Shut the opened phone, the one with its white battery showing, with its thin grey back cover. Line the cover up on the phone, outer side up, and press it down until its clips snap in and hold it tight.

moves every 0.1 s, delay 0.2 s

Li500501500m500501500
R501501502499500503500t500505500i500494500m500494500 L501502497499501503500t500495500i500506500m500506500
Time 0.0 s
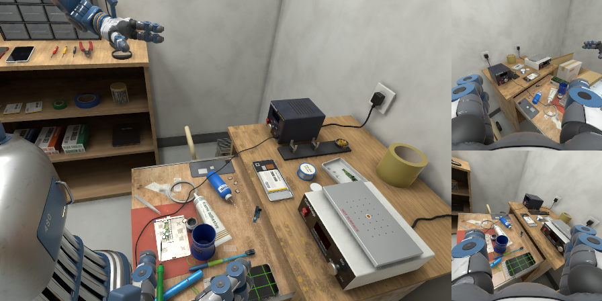C542 R496589288534516593591470472115t500428616i515570617m485570617e425524245 L448568438588510454454499411115t500572616i515429617m485429617e367503427

R502503506499500507500t500511500i500488500m500488500 L504507493498502507500t500488500i500512500m500512500
R503504510498501511500t500511500i500489500m500489500 L507512490496503511500t500488500i500511500m500511500
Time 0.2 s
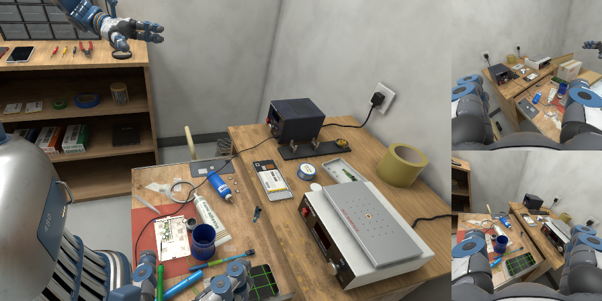C542 R496589288534517593592471472115t500429616i515569618m485569618e425523246 L448568438588511454454498411115t500571616i515431618m485431618e367503427

R504505513497501515500t500510499i500490499m500490499 L508515487495503514500t500490499i500511499m500511499
R505505514496502516500t500503500i500499500m500499500 L508517484495503517500t500490499i500511499m500511499
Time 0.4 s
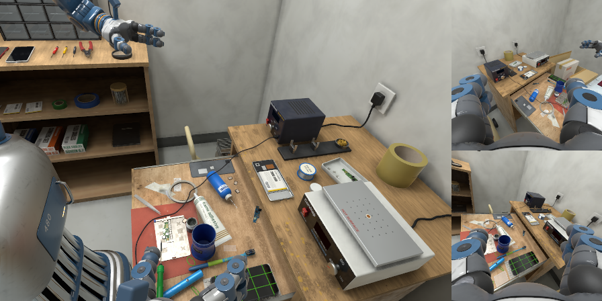C542 R497590290533521592594479472101t500437617i515560618m485560618e426523247 L450571436586517451452492413101t500563617i515440618m485440618e368503427

R505505514496502516500t500511501i500492501m500492501 L508519483496503518500t500489500i500511500m500511500
R505505514495503516500t500503500i500497500m500497500 L507519484497503518500t500488500i500512500m500512500
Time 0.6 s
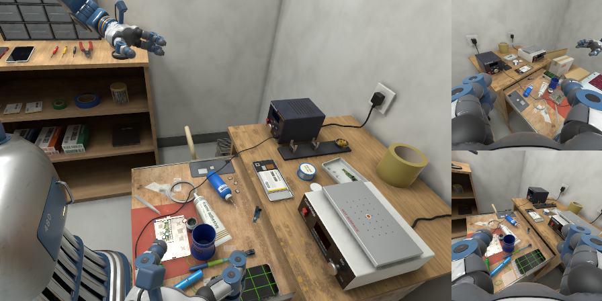C542 R498591293531528591595490471093t500441616i515557618m485557618e427521249 L452575432582525449452482414090t500557616i515445617m485445617e369503426

R505505514495504516500t500506500i500495500m500495500 L506519485497502518500t500488500i500512500m500512500
R504505514495504516500t500516499i500487499m500487499 L506520485498501518500t500488500i500512500m500512500
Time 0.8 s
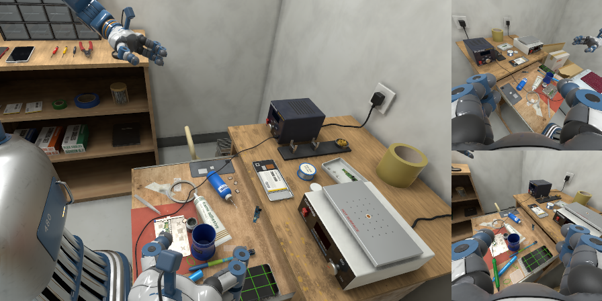C542 R499592296529533590595498470089t500444617i515555618m485555618e427521251 L453578429578532447452475416080t500553616i515450617m485450617e370503426

R505506514494505516500t500501500i500500499m500500499 L506521485499501518500t500488500i500512500m500512500
R506506514493506515500t500496499 L505522485500500518500t500488500i500512500m500512500
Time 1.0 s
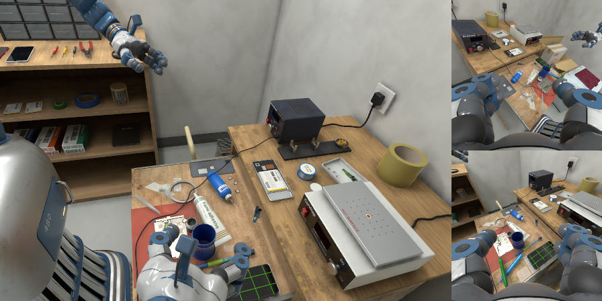C542 R500593299527540588594509467084t500447617i515553618m485553618e428519253 L454582426572541445456467417067t500546616i515456617m485456617e372503426

R506506514493506514500 L505524486501499518500t500488500i500512500m500512500
R506506514493507513500 L505525486503498518500t500487500i500512500m500512500
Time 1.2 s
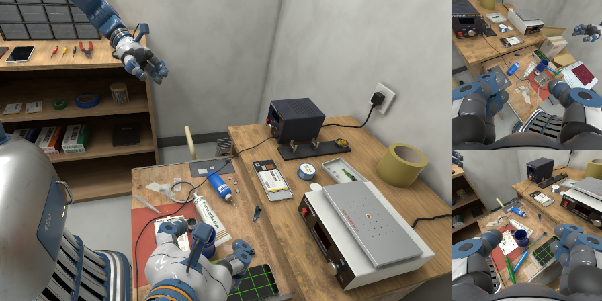C542 R501595302526547584591518462074t500452617i515549618m485549618e429518256 L456587423565551444460460417054t500539616i515463618m485463618e375503425

R506507515493508513500 L506526486504497517500t500487500i500512500m500512500
R507507515493509512500 L507528488505495517500t500496499i500504499m500504499
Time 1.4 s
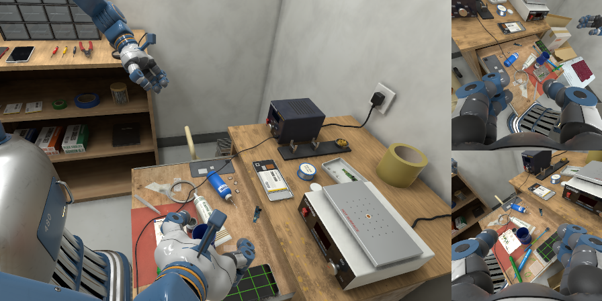C542 R502596305524554581587525457083t500447616i515552617m485552617e430517259 L457593420558560445467456417041t500532616i515469618m485469618e378504425

R508508515492510512500 L509530489507494516500t500488495i500510496m500510496
R509509516491511511500 L512533487509493514500t500496500i500505500m500505500
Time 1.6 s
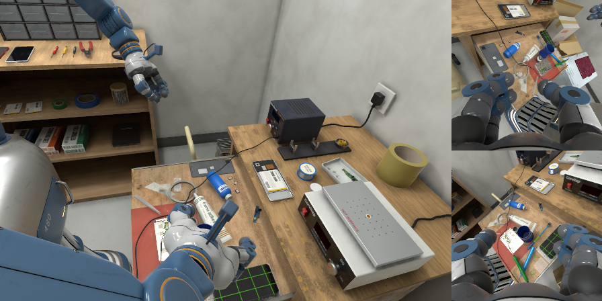C542 R504598309524561576581531450085t500446616i515553617m485553617e431516263 L459599417551569449475455414028t500525616i515475618m485475618e382504424

R510509517491512509500 L516536487510492512500t500493497i500506498m500506498
R512509519491513506500 L520538486510490509500t500488493i500510495m500510495
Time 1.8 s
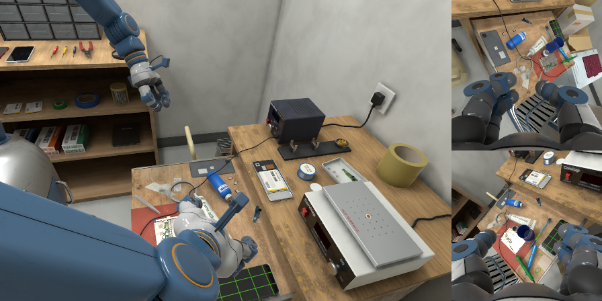C542 R506600312524567570573535442085t500445616i515553617m485553617e433515267 L461606414545577455484457411020t500521614i515479616m485479616e387506422

R513510521491514504500 L524539485511489505500t500500501i500501500m500501500
R514511522491514502500 L527538483510489501500t500496499i500503499m500503499
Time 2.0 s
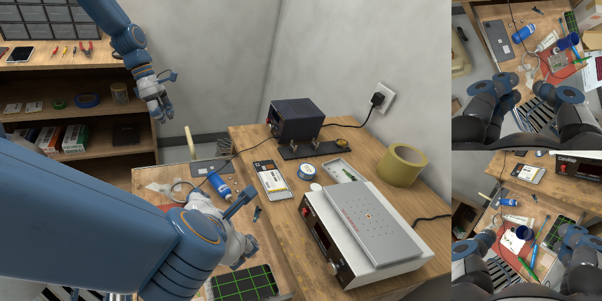C542 R508602316526574563565535433085t500445616i515553617m485553617e434514272 L465614411541584464494463407015t500519614i515481616m485481616e394508419

R516512524491515500500 L528536482508489497500t500507504i500495503m500495503
R518513528492515497500 L523529484506491496500t500506503
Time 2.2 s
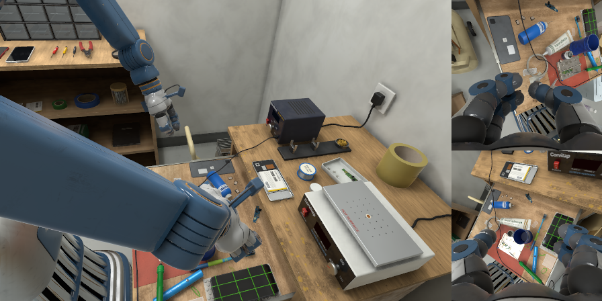C542 R511604321530578555557531424085t500445616i515553617m485553617e436513277 L471623408541588474503471404008t500515612i515485615m485485615e403511416

R518513532493514493500 L516520488504494496500
R517513533494513490500 L510510492502496497500
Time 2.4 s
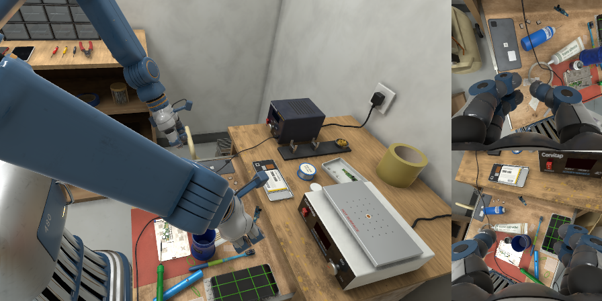C542 R516608328538582544546524414085t500445616i515553617m485553617e439514288 L478633403545588484511477403013t500518614i515482616m485482616e411520418

R516514534495511488500 L504502497500498498500i500499501m500499501
R515514536496509486500
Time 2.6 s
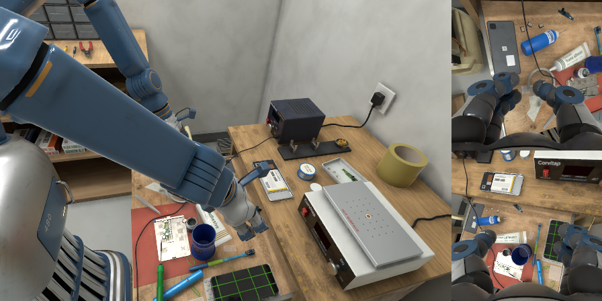C542 R519610334545581537540519410085t500445616i515553617m485553617e440514292 L480635401547587486513478403017t500520615i515481617m485481617e412523421

R512514538497508485500
R509514538499507484500
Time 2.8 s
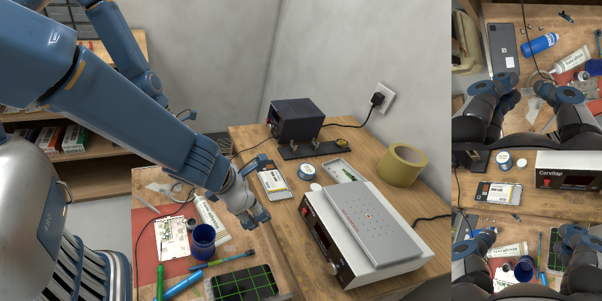C542 R524614344558576529533511406085t500445616i515553617m485553617e443519302 L481635401548587487514478404018t500521616i515480617m485480617e412525424

R506514538500505483500
R503513538500503483500e514528523
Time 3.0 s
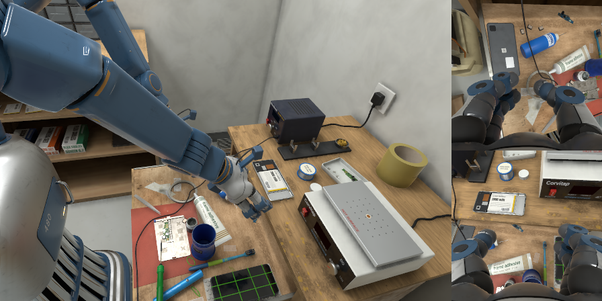C542 R525616351566571526530507405085t500445616i515553617m485553617e445521304 L481635401548587487514478404019t500521616i515480617m485480617e412525424

R500513539501503483500
R497511535502502484500
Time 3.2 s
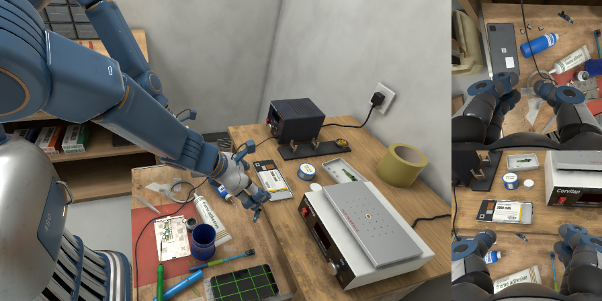C542 R527620361577559523527502404085t500445616i515553617m485553617e450530311 L481635401548587487514478404019t500521616i515480617m485480617e412525424

R495509527502501487500
R497505516501500491500
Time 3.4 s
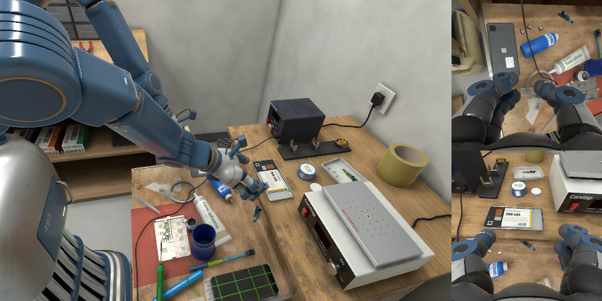C542 R526622368583552522526501403085t500445616i515553617m485553617e451533314 L481635401548587487514477404019t500521616i515480617m485480617e412525424

R498502507
R499500502
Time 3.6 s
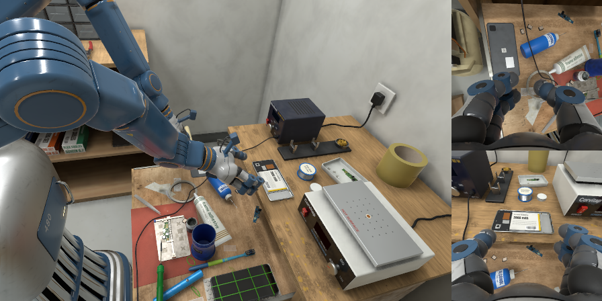C542 R526624373587544523525500403085t500445616i515553617m485553617e452539319 L481635401548587487514478404019t500521616i515480617m485480617e412525424

hold
hold
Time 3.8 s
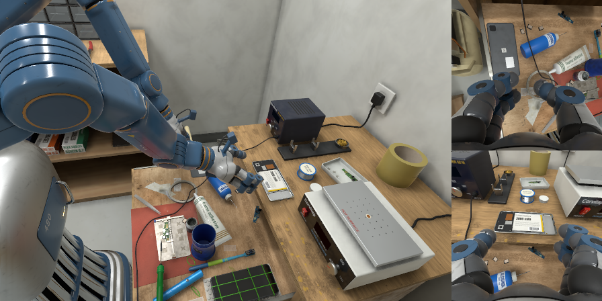C542 R525624374588542523525499403085t500445616i515553617m485553617e453540321 L481635401548587487514478404019t500521616i515480617m485480617e412525424

R519505503499500504500 L495520494
R538510506499500507500 L491539489500501500500
R539513507498500507500 L492541489
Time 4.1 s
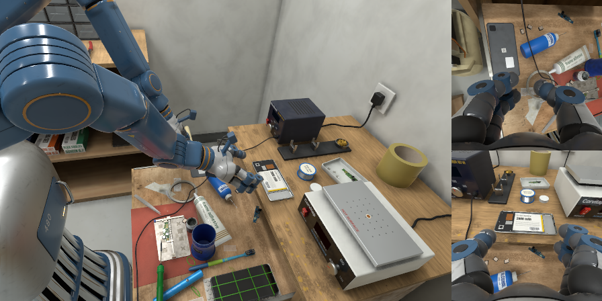C542 R525624374588542523525500403085t500445616i515553617m485553617e453540321 L481635401548587487514478404019t500521616i515480617m485480617e412525424

R531511505498500506500 L493534490
R518509503499500504500 L494525493
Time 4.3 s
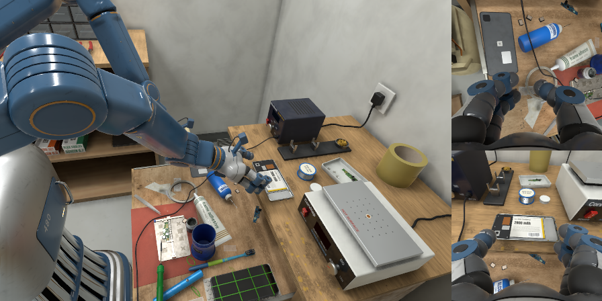C542 R536627376585548522525500403085t500445616i515553617m485553617e454547324 L478646398548587486513478403019t500521616i515480617m485480617e414539433

R509509501500500502500 L497519497
R504509500 L499513499
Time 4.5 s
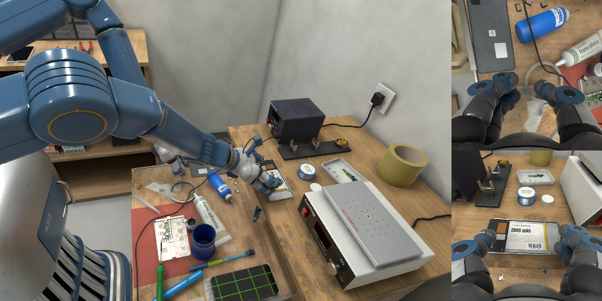C542 R541629376583551521525500403085t500445616i515553617m485553617e454549325 L477652396548587486513478403019t500521616i515480617m485480617e415543434

R500508499 L499508498
R496503499 L500504497
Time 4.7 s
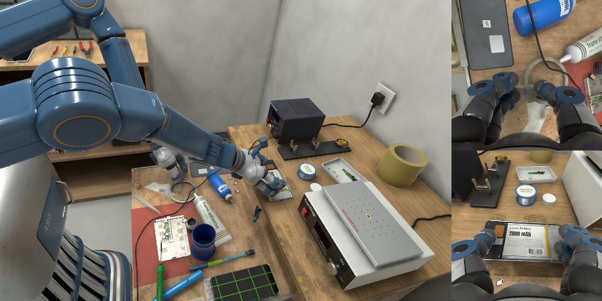C542 R543631377582553521525500403085t500445616i515553617m485553617e455552326 L477656395548587486513478403019t500521616i515480617m485480617e416548436

R493502499 L500503495
R491501498 L501502492
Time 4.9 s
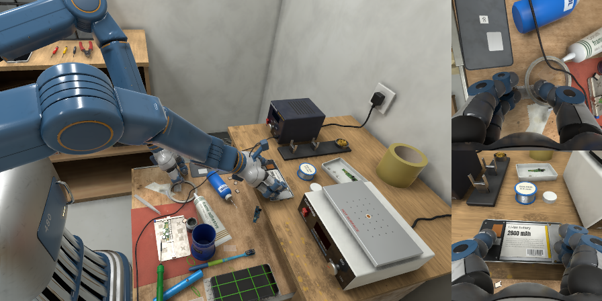C542 R543633377582553521525500403085t500445616i515553617m486553617e455553326 L477658395548587486513478403018t500521616i515480617m486482616e416551436

R489500497m497501500 L501501489m497497502
R488500497 L502501489m497496502
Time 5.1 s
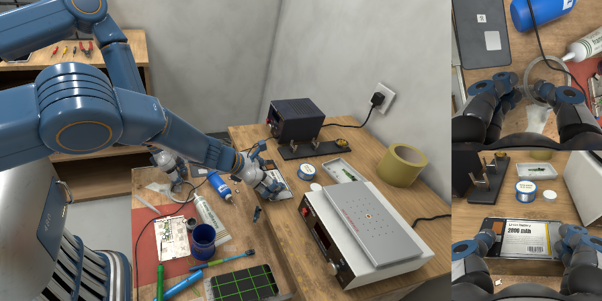C542 R542633377582553521525500403085t500445616i515553617m487553617e455553326 L477658394548587486513478403017t500521616i515480617m487483616e416551436

R488500498m496501500 L501501490m496496502
R488501498 L501501494m496495502
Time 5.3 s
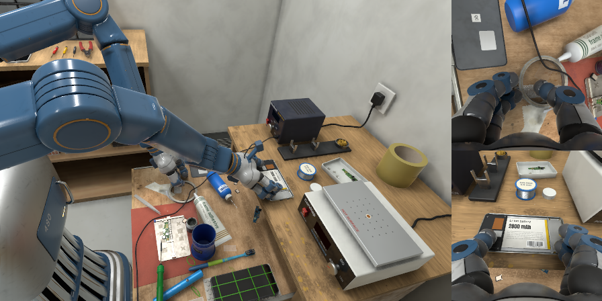C542 R539633376582553521525500403086t500445616i515553617m487553617e455551324 L477658391548587486513478403017t500521616i515480617m487483616e418551434

R489501498 Lm496495503
R493501498m496500501 Lm496495503
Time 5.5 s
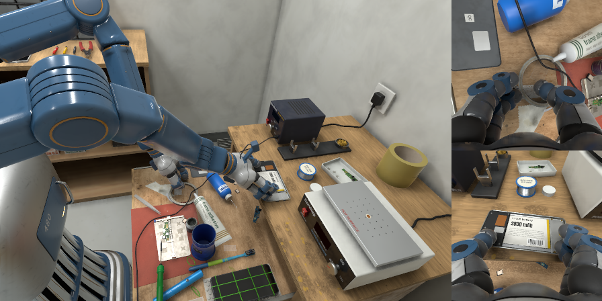C542 R537633375582553521525500403086t500445616i515553617m486554617e455550324 L478658390548587487513478403017t500521616i515480617m487483616e418551434

Rm495500501 L499502499m496494503
hold
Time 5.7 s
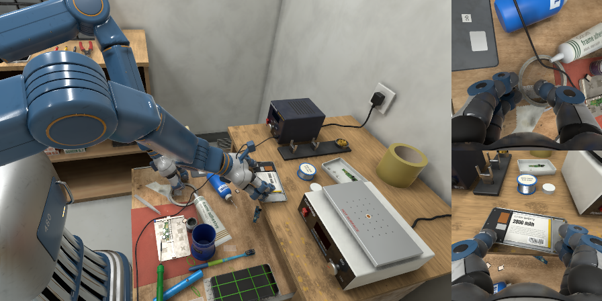C542 R534633375582552521525499403086t500445616i515553617m486554617e455548323 L478658389548587486513478403017t500521616i515480617m486482616e419551433

Rm495500500
Lm495493503
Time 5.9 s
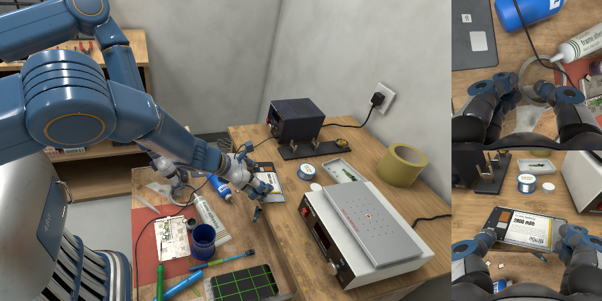C542 R534633375582552521525499403086t500445616i515553617m486554618e455548323 L478658389548587487513478403017t500521616i515480617m486482617e419551433

Rm494500500
hold
R499497500 L499498500m495492503
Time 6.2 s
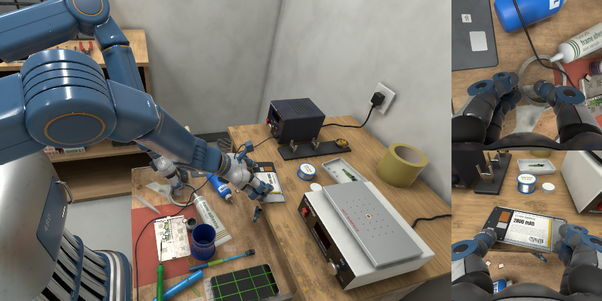C542 R534633375582552521525499403086t500445616i515553617m486554618e455548323 L478658389548587487513478403018t500521616i515480617m486482617e419551433

R498487500m494500499 L500487500m494492503
R495479501501503499500 L502478502
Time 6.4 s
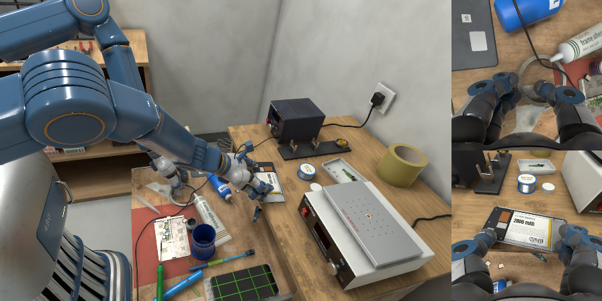C542 R534633375582553521525499403086t500445616i515553617m484554618e455547323 L478657389548587486513478403018t500521616i515480617m485481617e419551433

R486479502501507496500m501500499 L505477506m501500500
R477486503501510494500m504500500 L511483512m504504498
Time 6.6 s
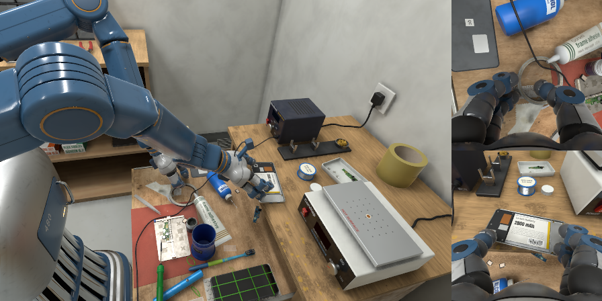C542 R533630375583552521525500403086t500445616i515553617m481553618e454546323 L478654389548587486513478403020t500521616i515480617m481476619e418549433

R473491504501512492500 L521491520m504505498
R475494503501511493500 L528497525
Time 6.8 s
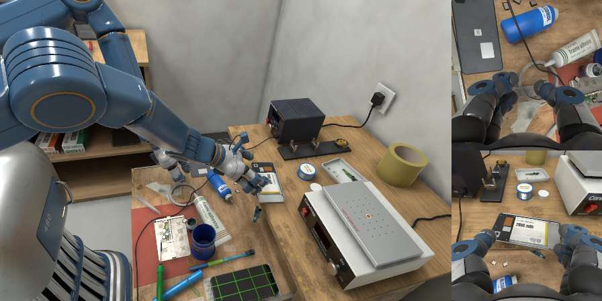C542 R528625375586548514517500401085t500445616i515553617m482553617e451541325 L480649392548587486513478403020t500521616i515480617m482477619e417541430

R486497501500506496500 L530500528
L531501530
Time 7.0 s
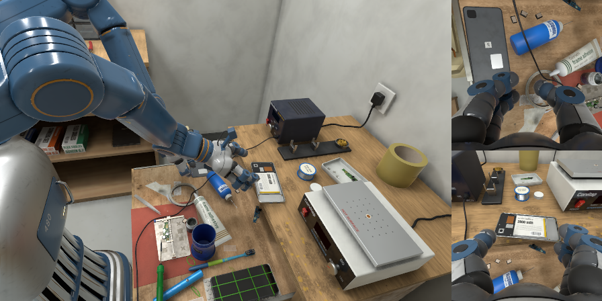C542 R522624376590543507508500400086t500445616i515553617m484553617e449540329 L487648398548587486513477403019t500521616i515480617m484479618e419539426

L533501530
L531500528
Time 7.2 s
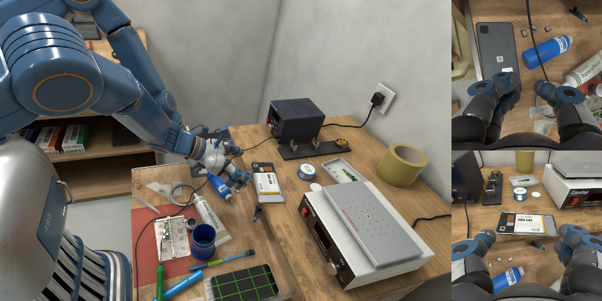C542 R521623376590542506507500400086t500445616i515553617m484553617e449540330 L493649404548587486513477404019t500521616i515480617m485480618e423538419

L524500523
L516500516
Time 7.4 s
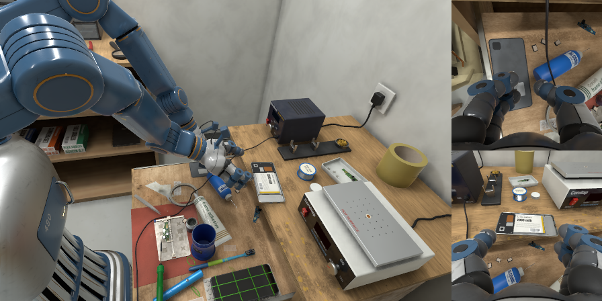C542 R521624376590542506507500400086t500445616i515553617m484553617e449540330 L501649411548587486513477403019t500521616i515480617m485480618e428540411

L507500508
L501500502
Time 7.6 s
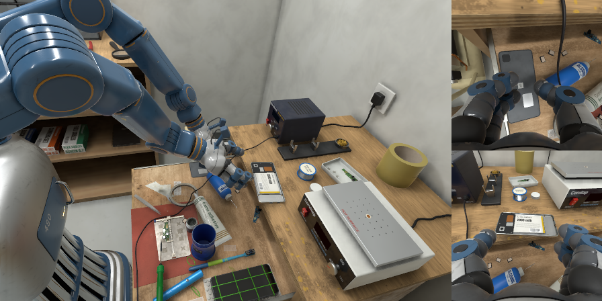C542 R521624376590542506507500400086t500445616i515553617m484553617e449540330 L504649414548587486513477403019t500521616i515480617m485480617e430542410

R499499500
hold
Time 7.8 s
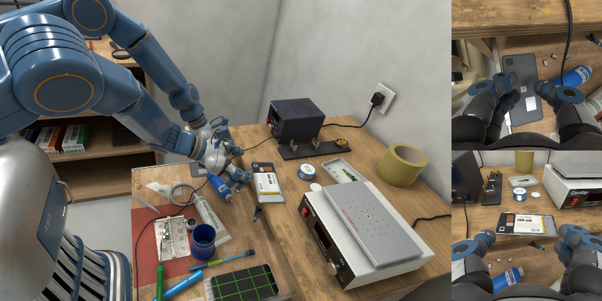C542 R521624376590542506507500400086t500445616i515553617m484553617e449540330 L505649415548587486513477403019t500521616i515480617m485480617e431543408

hold
R499499491500498500500 L500512500
R497499482500495500500 L500524501
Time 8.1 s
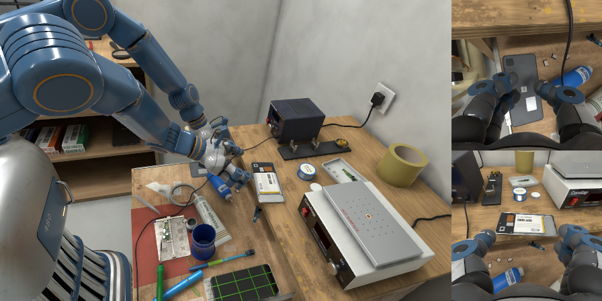C542 R521623376591542506507500400086t500445616i515553617m484553617e449540330 L505649415548587486513477403019t500521616i515480617m485480617e430543409

R497499473500493500500 L499522500
R496498467500492500500 L499514500
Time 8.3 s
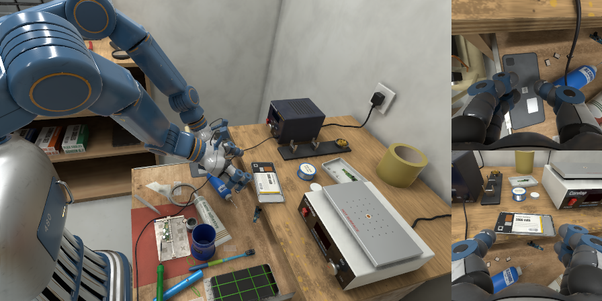C542 R521623372590542509510500401086t500445616i515553617m484553617e450538327 L505654415548587486513477403019t500521616i515480617m485480617e431547410

R495497464501491500500 L499507500
R495498463501490500500 L497504499
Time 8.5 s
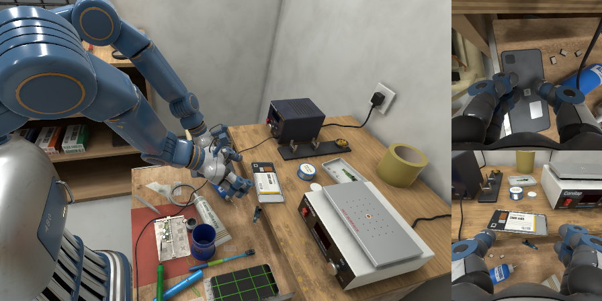C542 R520623365590542515516499401086t500445616i515553617m484553617e451535320 L505658415548587486513478403018t500521616i515480617m485481617e432550411

R496499464500490500500 L491502498
R495498464500491500500 L484502497
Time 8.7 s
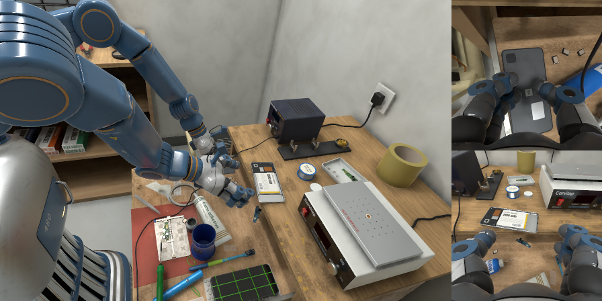C542 R519622359589542520522500402086t500445616i515553617m484553617e451534316 L505658416548587486513478403018t500521616i515480617m486482616e432550412

R495497464500491500500 L476502496m497497502
R495498465500491500500 L469502493
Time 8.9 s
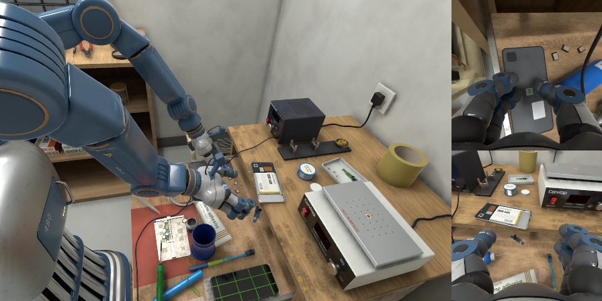C542 R518622351587542526529500404086t500445616i515553617m484553617e452532307 L503658415548587486513478403017t500521616i515480617m487483616e431550413

R495498465500491500500 L463502491m496495503
R496498466500491500500 L459502490
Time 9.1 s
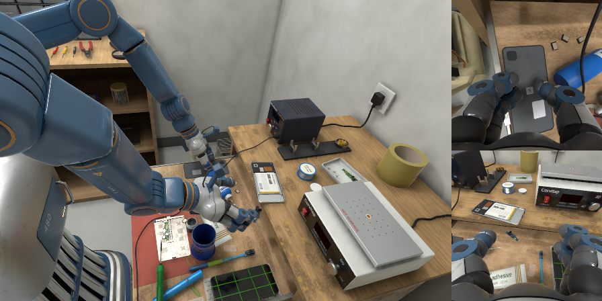C542 R517622343585542532535500406086t500445616i515553617m484553617e452530299 L497658414548587487513478403017t500521616i515480617m488483616e428548419

R497498471500492500500 L457501490m495494503
R497499478500494500500 L457501489m495494503
